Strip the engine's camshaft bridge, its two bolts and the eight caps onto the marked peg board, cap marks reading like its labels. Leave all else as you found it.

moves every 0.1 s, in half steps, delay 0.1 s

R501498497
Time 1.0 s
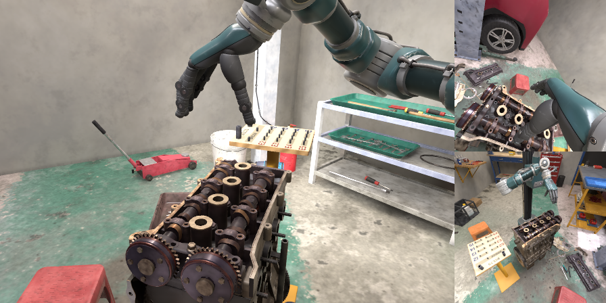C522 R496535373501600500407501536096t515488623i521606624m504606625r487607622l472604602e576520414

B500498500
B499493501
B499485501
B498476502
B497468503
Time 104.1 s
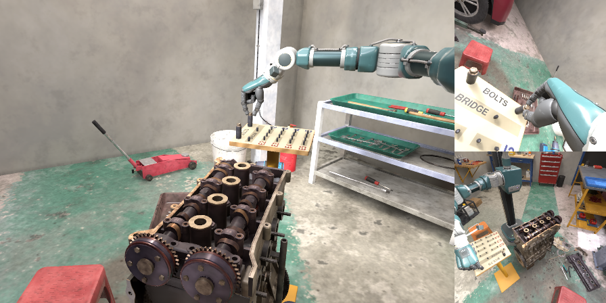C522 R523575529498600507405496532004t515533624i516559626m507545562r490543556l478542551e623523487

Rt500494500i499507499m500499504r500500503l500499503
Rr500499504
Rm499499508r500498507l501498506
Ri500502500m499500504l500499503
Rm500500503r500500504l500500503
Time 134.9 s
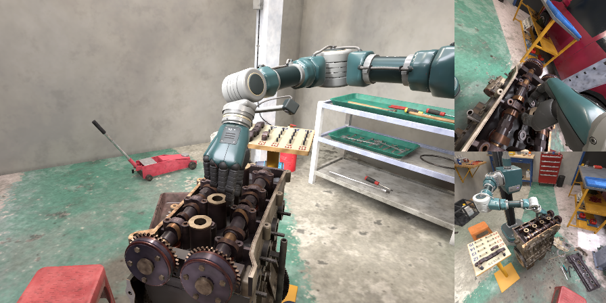C522 R506581389500600500468500405014t515526624i515567626m507543574r490540566l478539559e571527466

R501520502499500498500
R501526502
R502522499
R502518499
R501514497
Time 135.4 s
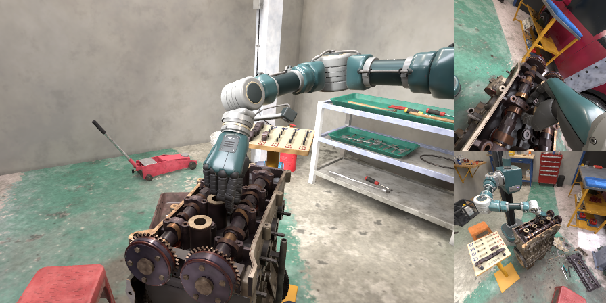C522 R506586389501600499468500405014t515526624i515567626m507543574r490540566l478539559e571530466

hold
hold
Rt500501500
hold
Rt500503500i500496500
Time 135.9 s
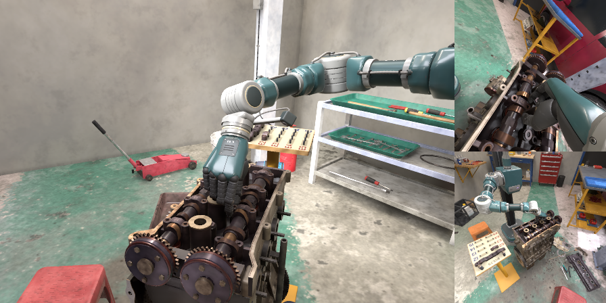C522 R505587389501600499468500405013t515527624i515567626m507543574r490540566l478539559e571531466

Rt500505500i500494500
Ri500494500
Rt501505500i501493500
Rt501504500i501493500
Rt501501500i501497499
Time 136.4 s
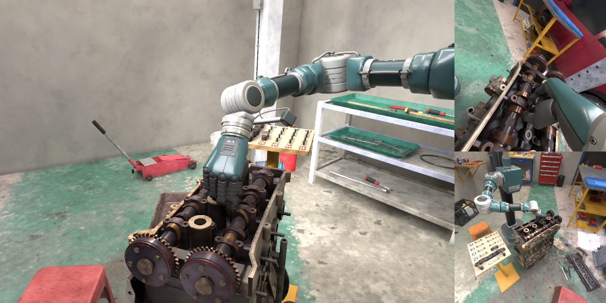C522 R505587389501600499468500405006t515531625i515560626m507544574r490540566l478539559e571531466

Rt501510497i502489496m500500499r500500499l501500499
Rt502520493i503481492m500500497r500500497l501500497
Rt501515495i502486495
Rt501511497i502489496m500500497r500500497
Rm500500497r500500497l501500498
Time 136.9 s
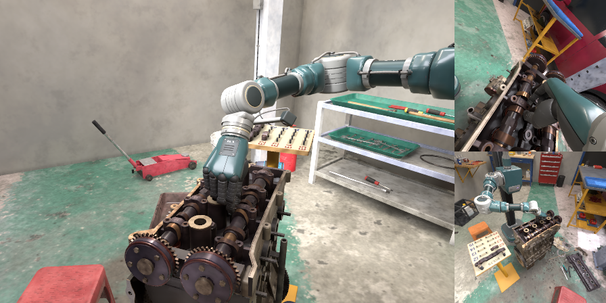C522 R505587389501600499468500405003t515533624i516559626m507544572r490540563l479539557e571531466

Rm500500497l501501498
Rm500500497r500500497l500500498
Rm500500497r500501497l500500498
R502490499
R502478499m500500497r500501498l500501498
R504456502500504500500
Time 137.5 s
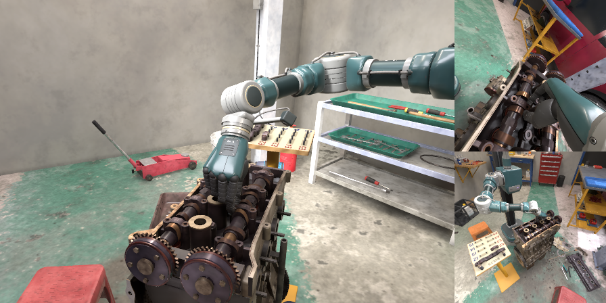C522 R505587389501600499468500405004t515532624i516559626m507544567r490541559l479540553e571530466

R505442511500508500500m500500497r500501498e516468516
R516442542500518500500e541462535
R528456577498530501500t502511496m500501498r500501499l500501499
R540472608497540499500
R543482621496548498500
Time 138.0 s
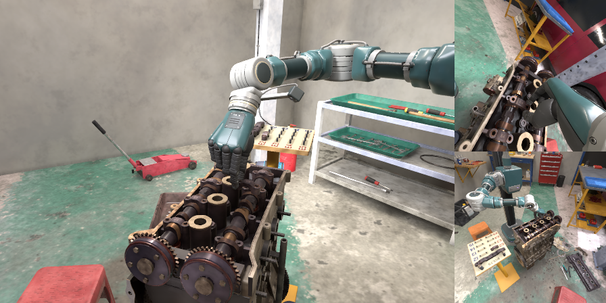C522 R509575398501600499457499410004t515532624i516559626m507544563r490542557l478541552e580523473

R544492622496554498500t502514496i502486495r499501499e618486553
R546496621498558497500t502516495i503484494
R545498619499558498500t502519494i503482493
R543500616497558499500t502516495i503484494
R543500613497558499500t502513496i502486495
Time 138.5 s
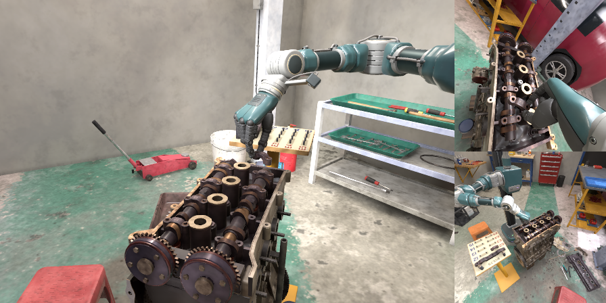C522 R520572430501600495420498440004t515533624i516559626m507545563r489543556l478542551e610521485

R544500615498558497500t501510497i501489496
R543500616498558497500t502510497
R542500619499558498500
R544500622499558498500t502512497i502488496
R548502624497556499500t502515495i503485494
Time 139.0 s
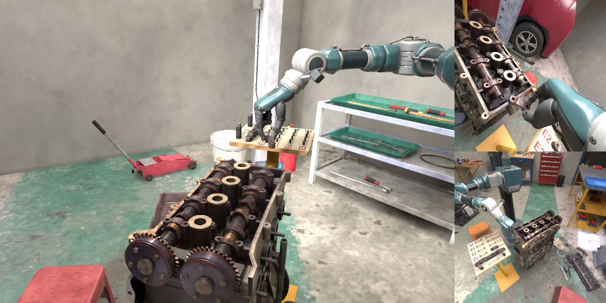C522 R532573463499600493400498494004t515532624i516559625m507545563r489543556l478542551e639521486

R547504623497550499500t501511497i502489496
R544506618499542498500
R538512602499528498500t501512496i501488496
R531518581500516500500t501511497i501489497
R519520550
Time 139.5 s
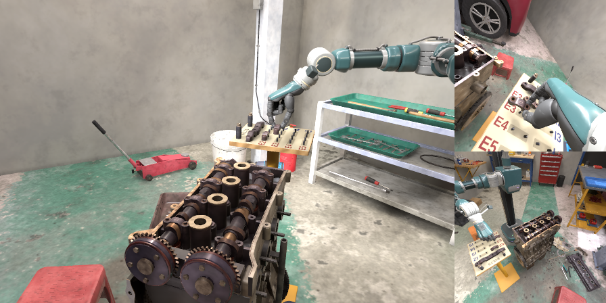C522 R542575491497600491404500529004t515532624i516559625m507545563r489543556l478542551e649521484

R511518527502502499500t501512497i502487496
R504510509t501511497i502488496
hold
hold
Ri502489496
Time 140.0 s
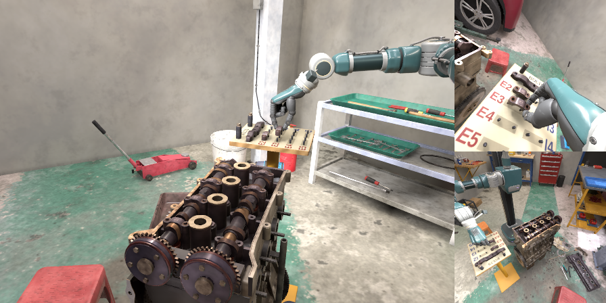C522 R545579499497600492405500532004t515532624i516559626m507545563r489543556l478542551e651521483

hold
hold
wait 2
R502502496497502502500
R501508494492502503500
R501512497492502503500
